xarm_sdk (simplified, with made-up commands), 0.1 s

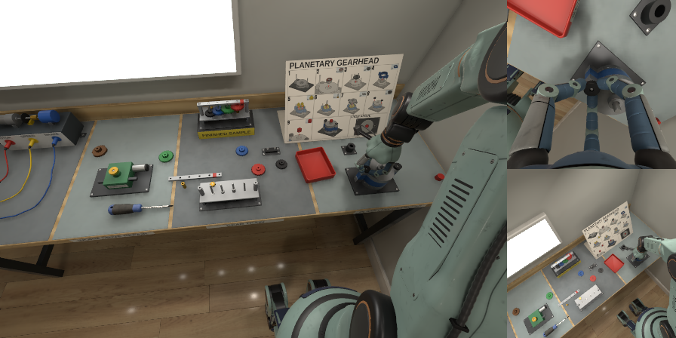R 390 -211 88, 0 0 -100, 13 -99 0, 18, tips 0 -17 146, 16 8 147, -13 9 146. Base. Head -6 58. Camera 42 203 700, 53 -5 -84, -10 -99 0
arm.set_servo_cartesian([390.1, -210.8, 88.3, 179.9, -0.2, 7.2])
arm.set_gripper_position(105)
arm.move_thumb(0.0, -17.0, 146.1)
arm.move_index(15.7, 8.3, 146.6)
arm.move_middle(-12.8, 8.9, 145.7)
base.move(0.0, 0.0, 0.0)
head.move(-5.8, 57.7)

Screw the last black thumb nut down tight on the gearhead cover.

arm.set_servo_cartesian([391.1, -211.0, 89.3, 179.9, -0.2, 1.2])
arm.set_gripper_position(81)
arm.move_thumb(0.0, 7.1, 132.2)
arm.move_index(-17.6, -5.6, 123.6)
arm.move_middle(13.5, -12.8, 122.7)
